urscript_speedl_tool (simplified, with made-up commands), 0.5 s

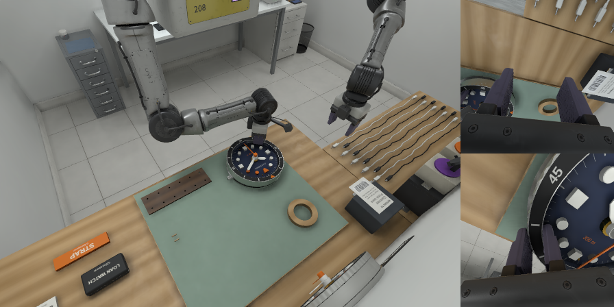R 123 691 655, 1 100 -2, -20 -1 -98, 18. L 384 565 603, 0 100 1, 63 0 -78, 60. Base. Camera 756, 1 77 64, 100 -2 0

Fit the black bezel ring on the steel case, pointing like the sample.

right: speedl(in_tool([0.004, -0.001, 0.000, 0.00, 0.00, 0.00]), a=5)
right: rq_move(255)
left: speedl(in_tool([0.000, 0.000, 0.000, 0.00, 0.00, 0.00]), a=5)
left: rq_move(92)
set_base([0.000, 0.000, 0.000])
